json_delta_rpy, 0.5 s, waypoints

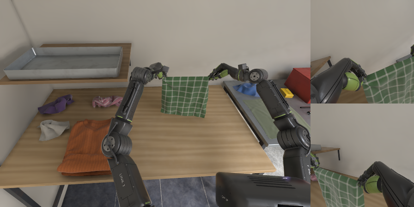R 710 -132 311, 24 68 -69, 93 4 37, 0, tips 14 44 124, 21 51 126, 4 51 126, -13 47 122, -28 49 110. L 711 124 315, 34 -50 -80, -90 7 -42, 0, tips 16 -52 119, 23 -55 125, 4 -57 126, -13 -51 122, -28 -52 109. Base. Camera -47 225 777, 76 -6 -65, -6 -100 1

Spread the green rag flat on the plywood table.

{"right": {"position": {"x": -0.1, "y": -0.4, "z": -0.2}, "thumb": {"thumb_x": 5.0, "thumb_y": 30.9, "thumb_z": -15.9}, "index": {"index_x": -2.2, "index_y": -19.1, "index_z": -8.3}, "middle": {"middle_x": 0.5, "middle_y": -9.8, "middle_z": -4.7}, "ring": {"ring_x": 0.0, "ring_y": 0.5, "ring_z": 0.0}, "little": {"little_x": 0.1, "little_y": 0.3, "little_z": 0.0}}, "left": {"position": {"x": 0.1, "y": 0.0, "z": 0.1}, "rotation": {"roll": 0.3, "pitch": -0.1, "yaw": 0.5}, "thumb": {"thumb_x": 2.6, "thumb_y": -14.9, "thumb_z": -8.3}, "index": {"index_x": -2.5, "index_y": 15.5, "index_z": -6.9}, "middle": {"middle_x": 0.8, "middle_y": 8.6, "middle_z": -4.4}, "ring": {"ring_x": 0.0, "ring_y": -1.3, "ring_z": -0.1}, "little": {"little_x": 0.0, "little_y": 0.1, "little_z": 0.0}}, "base": {"forward": 0.0, "left": -0.4, "turn_left": 0.0}}
